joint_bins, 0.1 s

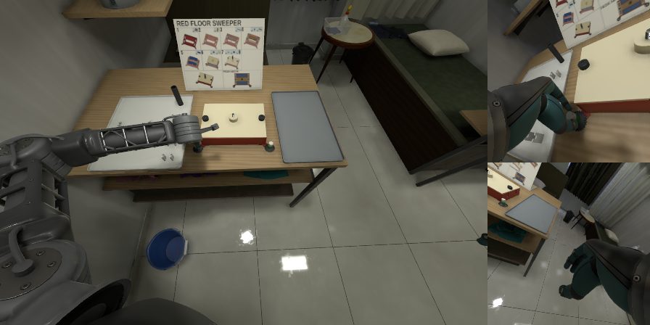R joints 64 97 -49 120 96 -65 8, 451 -408 1076, 0 0 -100, 95 30 0, 36, tips 15 21 124, 24 72 126, 6 72 125, -10 41 66. L joints 52 74 -64 122 41 -97 106, 467 402 885, -1 0 -100, -49 -87 1, 13, tips 16 -27 125, 15 -66 126, 7 -44 67, -10 -42 61. Torso joints 297. Base. Head 29 61. Camera 217 32 1443, 42 23 -88, 49 -87 0

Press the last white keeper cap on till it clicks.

128 128 128 128 128 128 128 96 128 128 128 128 128 128 128 128 128 128 128 128 128 128 128 128 128 128 128 33 128 128 128 128 128 128 128 128 128 128 128 129 128 128 128 128 128 128
